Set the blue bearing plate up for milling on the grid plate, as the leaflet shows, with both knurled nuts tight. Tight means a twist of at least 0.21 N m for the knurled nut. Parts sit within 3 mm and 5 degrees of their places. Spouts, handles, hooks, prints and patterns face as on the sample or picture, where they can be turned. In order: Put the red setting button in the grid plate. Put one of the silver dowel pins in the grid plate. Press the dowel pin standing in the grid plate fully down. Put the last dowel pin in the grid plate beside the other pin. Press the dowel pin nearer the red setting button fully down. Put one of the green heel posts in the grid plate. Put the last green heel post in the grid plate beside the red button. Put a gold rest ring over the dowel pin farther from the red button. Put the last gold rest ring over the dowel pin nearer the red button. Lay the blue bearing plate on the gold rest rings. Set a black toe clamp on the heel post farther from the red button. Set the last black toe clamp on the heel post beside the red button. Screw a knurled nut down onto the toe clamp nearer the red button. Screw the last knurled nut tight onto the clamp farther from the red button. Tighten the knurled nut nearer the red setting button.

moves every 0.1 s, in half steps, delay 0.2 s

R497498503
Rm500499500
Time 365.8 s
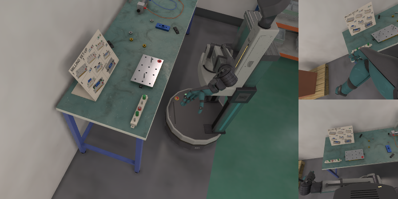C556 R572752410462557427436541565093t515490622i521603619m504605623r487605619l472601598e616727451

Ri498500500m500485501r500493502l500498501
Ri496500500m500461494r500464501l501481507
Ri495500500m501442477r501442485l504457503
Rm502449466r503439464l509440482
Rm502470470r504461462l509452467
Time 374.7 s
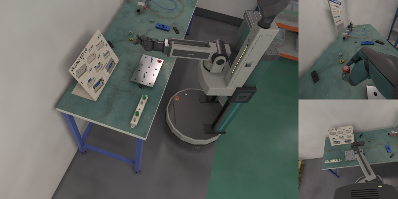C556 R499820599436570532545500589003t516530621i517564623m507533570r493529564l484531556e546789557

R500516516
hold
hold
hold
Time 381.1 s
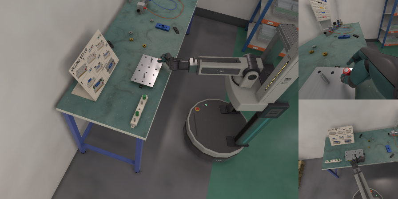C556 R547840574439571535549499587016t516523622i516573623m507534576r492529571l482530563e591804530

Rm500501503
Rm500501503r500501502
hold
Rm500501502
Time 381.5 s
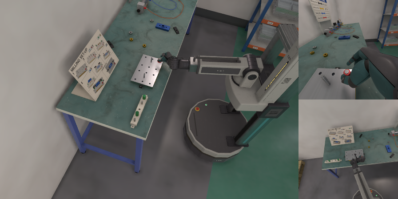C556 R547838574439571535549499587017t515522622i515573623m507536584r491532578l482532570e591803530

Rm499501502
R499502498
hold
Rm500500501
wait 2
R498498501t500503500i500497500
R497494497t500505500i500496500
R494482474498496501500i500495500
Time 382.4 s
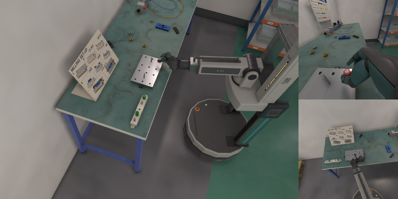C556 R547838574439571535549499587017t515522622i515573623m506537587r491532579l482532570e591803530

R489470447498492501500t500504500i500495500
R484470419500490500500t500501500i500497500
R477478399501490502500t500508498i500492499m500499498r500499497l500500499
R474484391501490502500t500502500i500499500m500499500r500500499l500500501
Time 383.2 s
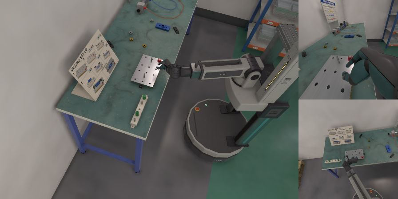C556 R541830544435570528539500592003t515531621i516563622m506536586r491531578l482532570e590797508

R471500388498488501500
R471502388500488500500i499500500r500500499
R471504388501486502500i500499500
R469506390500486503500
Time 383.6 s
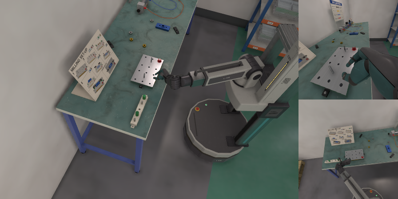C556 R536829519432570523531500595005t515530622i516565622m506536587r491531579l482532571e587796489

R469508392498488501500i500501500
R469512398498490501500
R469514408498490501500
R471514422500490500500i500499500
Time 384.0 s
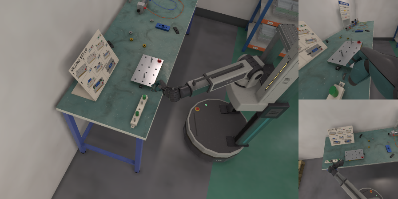C556 R529830494429569517523499597005t515530622i516565622m506536587r491531578l482532571e583798470

R474516438500492500500
R477520457497494500500
R479520476i500501500
R488512492500498500500
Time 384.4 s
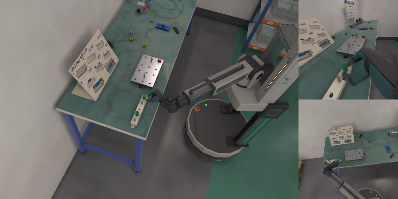C556 R523834475428568513517499599005t515530622i516565622m506536587r491531578l482532571e578801455

hold
hold
Ri500499500
R498500501
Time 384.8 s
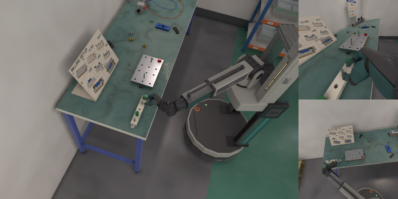C556 R521837472428568511515499599006t515530622i516565622m506536587r491531578l482532571e576803452

hold
R493508504i500501500
R481520508
R472528510
R472526508i499500500
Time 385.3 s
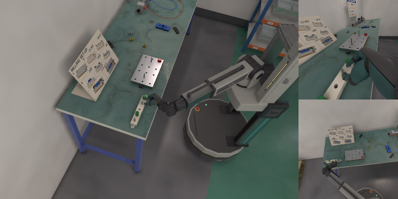C556 R520837472428568511515499599005t515530622i516564622m506536587r491531578l482532571e575803453

R481516506i500499500
R493506504
Ri500501500
Ri500501500
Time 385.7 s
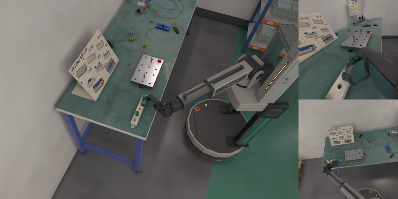C556 R515842473428568511515499599006t515530622i515565622m506536587r491531578l482532571e570808453

hold
Ri500499500
Rt500502500i500504501
R498502501t500505500i500501500
Ri500499500
Rt500505500i500497500
R498500501t500504500i500499500
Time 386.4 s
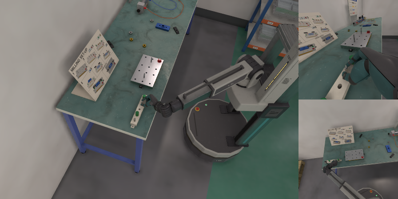C556 R515843473428568511515499599004t515533622i516567623m506536587r491531578l482532571e570808453

Rt500504500i500498500
Rt499504500i500496499
Rt499504500i500495499
Rt499504500i500498500
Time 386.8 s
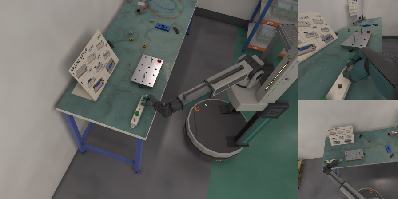C556 R515843473428568511515499599000t516538622i516564623m506536587r491531578l482532571e570808453

Rt501504498i500501500
Rt501512494i501492498m500499496r500499496l501500497
Rt503518490i503483495m500498496l502499496
Rt502517491i503481494m500498496r500499496
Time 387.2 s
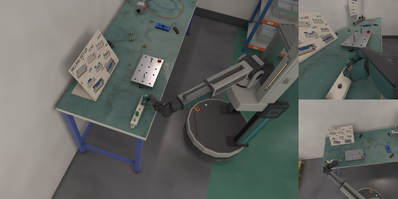C556 R515843473428568511515499599000t515539622i516564622m506536587r491531578l482532570e570808453

Rm501498496r500499496l502499496
Rt502516493i503483495m501498496r500499496l501499496
R498498501t502517493m500498496r500499496l501499496
R498488501m500498496r500499496l501500496
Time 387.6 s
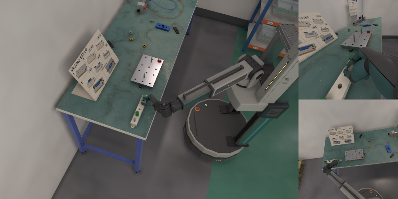C556 R515843473428568511515499599000t515541620i516561622m506535583r492530574l483531565e570808453

R500478503m500499496r500499496l501500497
R500472503m500499496r500499496l501500497
R504466505m500499496r500499496
R524464516m500499496r500499496l500501498
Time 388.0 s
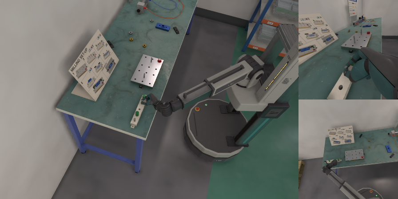C556 R515840473428568511515500599000t515541621i517562622m506534580r492529569l484530560e570806453

R550468531m501499496r500500496
R572476551m501499496l500501499
R582484569t503516493m500499496
R571490587m500499496r500501497
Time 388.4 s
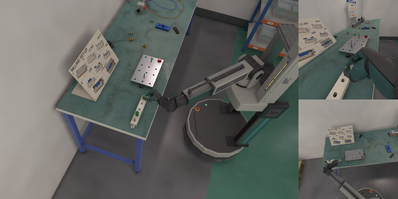C556 R523832478428568511515500599000t515541621i517562622m507533576r492528566l483531557e576800457

R548496601
R521500611m500500497
R496502616
R476504614
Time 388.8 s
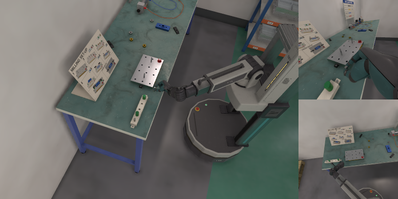C556 R536831498428568511514500599000t516541621i517562622m507532572r492529564l483531556e592798474

R467506612
R460508605
R458508596
R460510583
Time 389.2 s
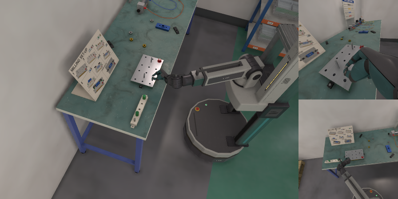C556 R531832523428569511515500599000t516541621i517562622m507532570r492529564l483531556e591798494

R466512568
R473514549
R480516532
R490510516
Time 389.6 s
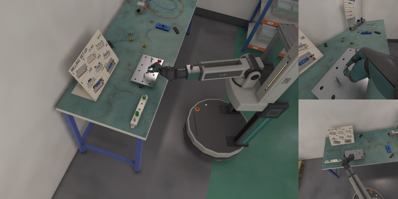C556 R524834539428569511515500599000t516541621i517562622m507532570r492529564l483531556e584800509

R497504505
hold
hold
hold
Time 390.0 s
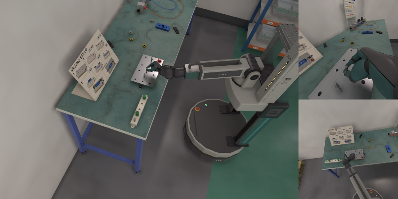C556 R522836543428568511515500599000t516541621i517562622m507532570r492529564l483531556e581802512

R497502500498500494500
R496506501495500488500t504515493i502482494
R496510501497500490500
R498510501
R500510500
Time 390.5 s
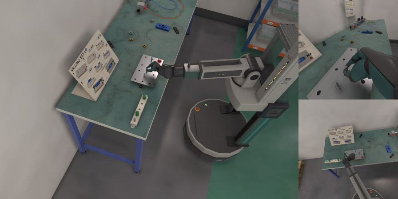C556 R522837542432572510515501599000t516541621i517561622m507532570r492529564l483531556e580801513

R498510501499500498500
R498512501
R498500501500500500500
hold
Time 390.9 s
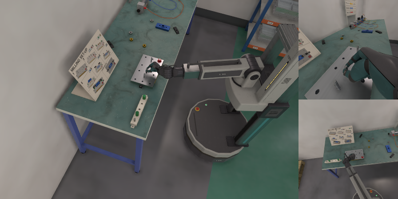C556 R522839542433573509515501599000t518541621i518561622m507532570r492529564l483531556e579802513

hold
hold
R500498500
hold
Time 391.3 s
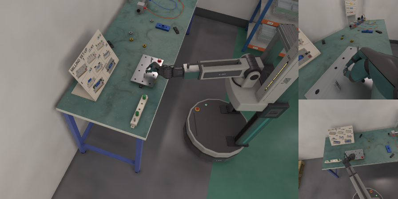C556 R522839542432573510515501599000t517540621i517561622m507532570r492529564l483531556e579802513

Rt502512495i501487496
Rt501504499i500496499r500500499
R501502502t500499500i500501500r500501500l501500500
R501502502r499500500l499500500
Rt500499500r500500499l499500500
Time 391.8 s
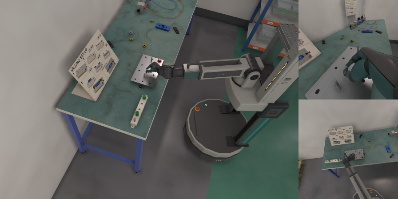C556 R522838542432573510515501599000t516540621i517562622m507532570r492529564l483531556e579802513

R498500501i500501500r500500499l500500501
R498496501t500497500i500503500l501500500
R498480501t500490500i500509501m500500504r500500503l501500504
R497466500499498498500t500485500i499512501m500501507r499501506l500500504
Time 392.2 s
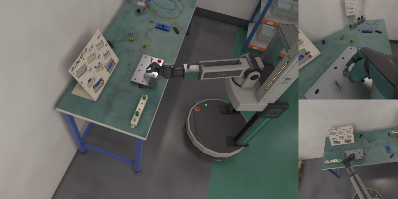C556 R522838542432573510515501599000t516538622i517564622m507532570r492529564l482531556e579802513

R497468490502486496500t499487500m500503510l500501509
R499478480503476495500i498505500m500503509l500500505
R500494479503478495500i499501500m499503508r500500506l500501508
R500506484503484497500i499499500m500501503r500500506
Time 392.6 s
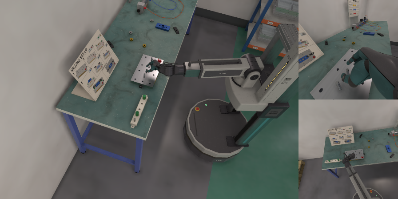C556 R522832540434575505508500600015t516524622i516576623m507534578r492530570l482531562e580797513

R498508491500490500500i500498500m500501503l500501506
R499504498500496500500i500497500r499501503l500501502
Rl500501502
Rm500500502r500501501
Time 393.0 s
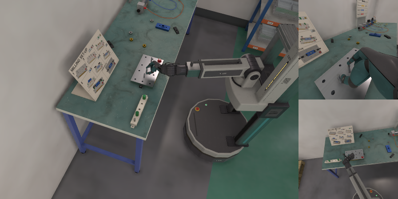C556 R522833537435576499497498600018t515522621i515575623m507536584r492530577l482532569e583797513

R498502501
R498508501
R500514503
R500514503
R500514503
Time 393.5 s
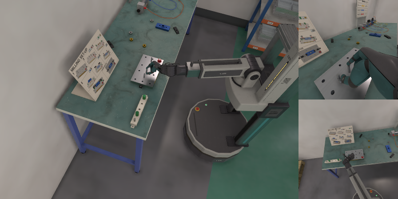C556 R522834537435576500497498600017t515522621i516573623m507536586r492532578l482532570e583797513

R498514501i499500500
R496516501
R494516500i498500499
R497516500
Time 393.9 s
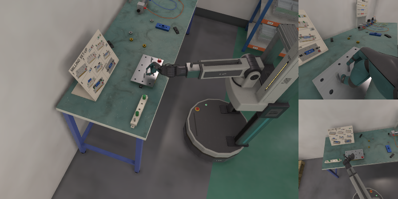C556 R522836537434575500497498600017t515522621i516573623m507536586r492532578l482532570e583799513

R497516500
R497516500
R497516503i498500500
R497516503
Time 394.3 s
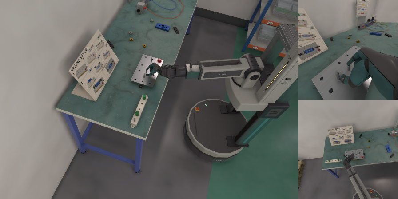C556 R522838537434575500497497600017t515522622i515573623m507536586r492532578l482532570e583801513

R497520500i498500500
R496522498
R494522500i497500500
R494524500
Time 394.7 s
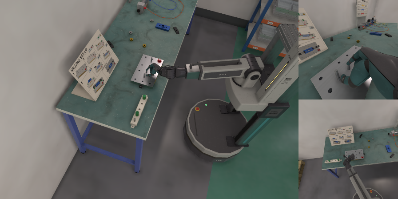C556 R522839537434575501497496600017t515522622i516573623m507536586r492532578l482532570e583803513

Ri496499500
R494526500
hold
Ri495499499
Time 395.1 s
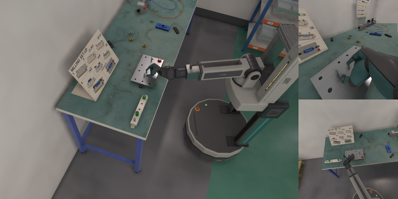C556 R522839537434575502497495600018t515522622i517574623m507536586r492532578l482532570e583803512

hold
Ri495498499
Ri494498499
R496526501
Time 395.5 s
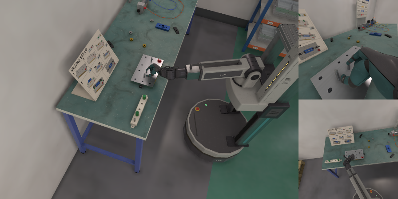C556 R522839537434575502497495600018t515522622i517574623m507536586r492532578l482532570e583804512

hold
Ri494498499
R494524500i495499499
R494506500t499504501i497501500
R496486495492502496500t500504501i498502500
R501470476t500504500
R509464448496504501500t500505500
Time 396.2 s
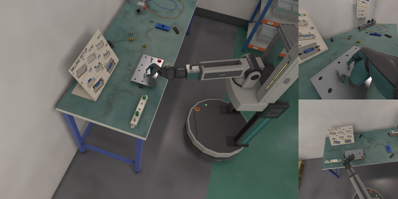C556 R522839537434575502497495600017t515523622i516574623m507536586r492532578l482532570e583803512

R512470419497504503500t501511496i502485498m500500499r500499498l501500500
R511480399497504503500t500501500i500497500m500500501r500500499l500500501
R510486392498506504500t500500501i500497500
R508490389498506504500i499501501
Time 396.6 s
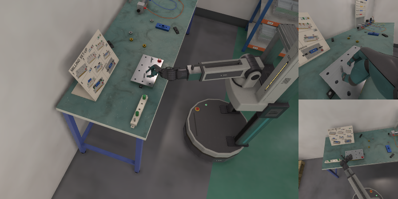C556 R524832526434575501500498600009t515530622i515572623m507536586r492531578l482532570e584797503

R502494388500504503500i500497500
R498498389500504503500t500502500i500496500
R492500389497506503500t500500499
R487500388497506503500
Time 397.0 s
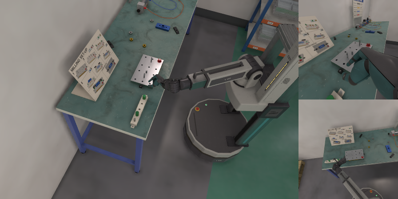C556 R526830502432573504504498600007t515530622i515568623m507536587r492532578l482532570e585795482

R481502391500504503500t500499500
R476504392500504503500
R472506393498504501500
R469508395497504503500
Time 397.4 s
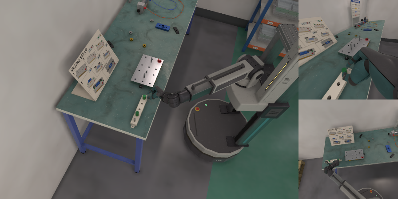C556 R524830477430571507509499600006t515530622i515566623m507536587r492532578l482532571e580796459

R465510403498504504500
R465512412500504503500
R469514426500504503500
R472516442
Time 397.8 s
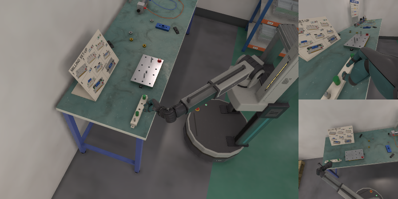C556 R517831453429569509513500599006t515530622i515566623m507536587r492532578l482532571e571798437

R475518461
R479518478
R488510492
hold
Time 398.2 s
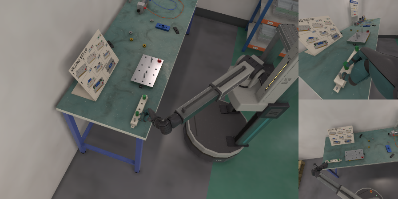C556 R511835440428569511515500599006t515530622i515565623m507536587r492532578l482532571e564801423

hold
R500500503500502500500
hold
R490508503
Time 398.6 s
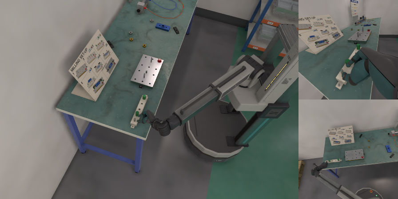C556 R510836438428569511515500599006t515530622i515565623m507536587r492532578l482532571e563802422

R478522508
R472528508
R474526506
R483518504498500501500
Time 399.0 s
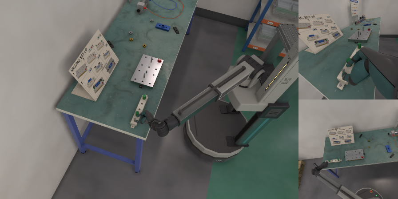C556 R507839439428568511515500599006t515530622i515565623m507536587r492532578l482532571e561804422

hold
R498500501
hold
hold
hold
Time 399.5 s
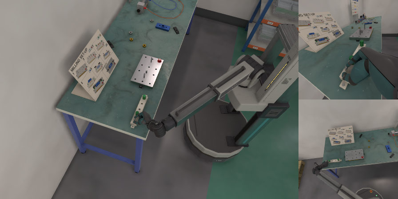C556 R504842439428568511515500599006t515530622i515565623m507536587r492532578l482532571e557808422

R500500503
R500498503
R500498503
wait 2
Rt500502500i500498500
R497502503t500505500i501495499
Rt500505500
Rt500505500
Rt500504500i500503501
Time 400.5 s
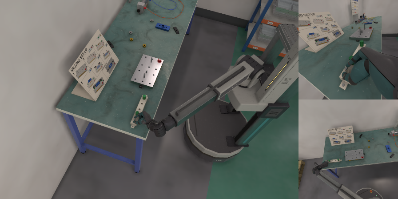C556 R504842440428568511515500599003t515532622i516563622m507536587r492532578l482532571e557808422

Rt500504500i499504501
Rt500505500
Rt500505500i500498500
Rt500505499i501496499
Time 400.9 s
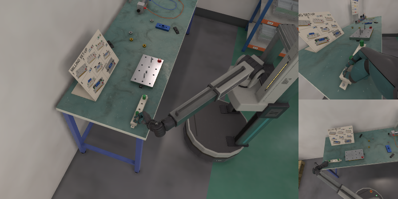C556 R503842440428568511515500599000t515537622i516564622m507536587r492532578l482532571e557808423

Rt500505499i501495499
Rt500505498m500500499
Rt501513494i501489498m500498496r500499497l501500498
Rt502521490i503482495r500499496l502499496
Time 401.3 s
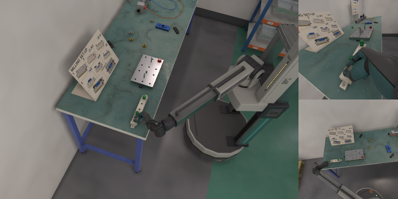C556 R503842440428568511515500599000t516539623i516563622m507537588r492532578l482532571e557808423

Rt502522490i503480494m500498496r500499496
R498498501i503479493m500498496r500499496l502499496
R498488501m500498496r500499496l502499496
R500478503m500498496r500499496l501499496
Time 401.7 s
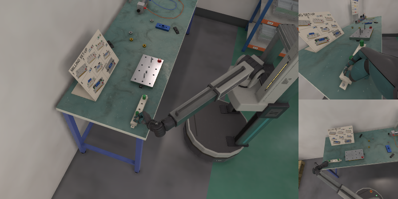C556 R503842440428568511515500599000t516541622i516561622m506536585r492531575l483531567e557808423

R500470503t503522490i503481494m500498496r500499496l501499496
R500462503m500498496r500499496l501500497
R502448514m500499496r500499496l501500497
R506434532m500499496r500499496
